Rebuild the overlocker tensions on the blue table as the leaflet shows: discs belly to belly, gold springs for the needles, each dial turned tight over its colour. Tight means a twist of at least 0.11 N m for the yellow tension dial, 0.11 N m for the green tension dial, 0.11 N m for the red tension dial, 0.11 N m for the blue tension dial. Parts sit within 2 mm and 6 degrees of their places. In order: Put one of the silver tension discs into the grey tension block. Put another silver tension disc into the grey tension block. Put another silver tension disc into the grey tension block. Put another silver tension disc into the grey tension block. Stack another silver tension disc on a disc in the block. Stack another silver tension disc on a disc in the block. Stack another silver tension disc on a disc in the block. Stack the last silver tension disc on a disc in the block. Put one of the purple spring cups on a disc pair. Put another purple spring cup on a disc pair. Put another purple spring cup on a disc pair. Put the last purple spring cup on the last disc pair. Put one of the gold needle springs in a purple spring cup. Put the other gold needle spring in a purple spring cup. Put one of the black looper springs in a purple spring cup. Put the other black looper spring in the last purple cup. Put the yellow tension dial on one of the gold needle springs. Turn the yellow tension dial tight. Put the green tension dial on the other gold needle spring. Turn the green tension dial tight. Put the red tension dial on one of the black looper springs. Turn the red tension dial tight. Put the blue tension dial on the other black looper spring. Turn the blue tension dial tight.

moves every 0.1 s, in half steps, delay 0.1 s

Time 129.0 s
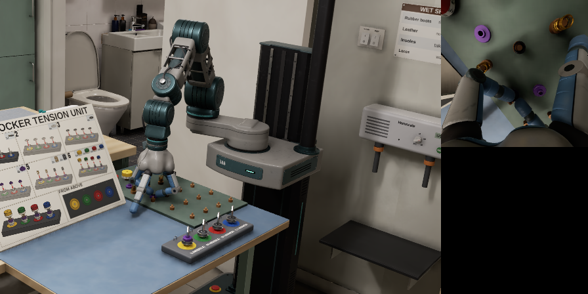C518 R465673670500600500593500464007t500487628i624500639m500513629r376500638e482560722

R500502503i496500504r505500504
R501500506t500501499i495500504r505500504
R501500508r504500503
R501502508i497500503r506500505
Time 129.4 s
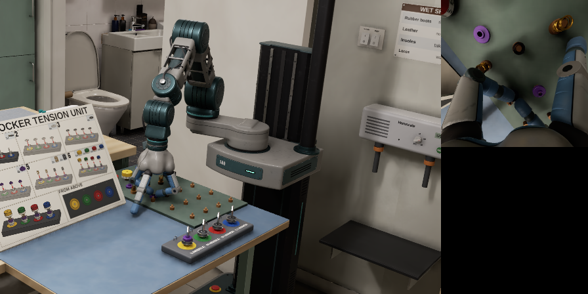C518 R465673671500600500593500463005t500488627i620500642m500512627r381500642e482560722

R500504510t500501500i494500504m500499500r506500505
R500504510i494500505r506500504
R499504507i495500504r501500501
R499506507t500501500i494500504r500500499
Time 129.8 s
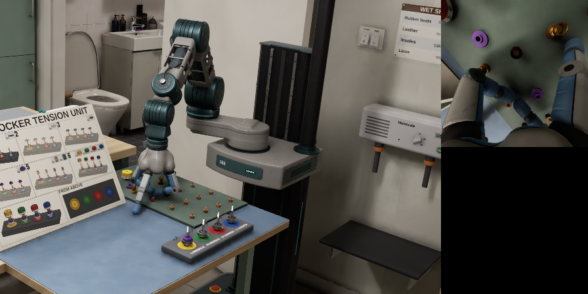C518 R465673673500600501593500463003t500489627i618500644m500511626r387500647e482560723

R499508504i498500502m500499500r501500501
Ri497500502r501500500
Ri495500503r502500501
Rt500501500i497500502
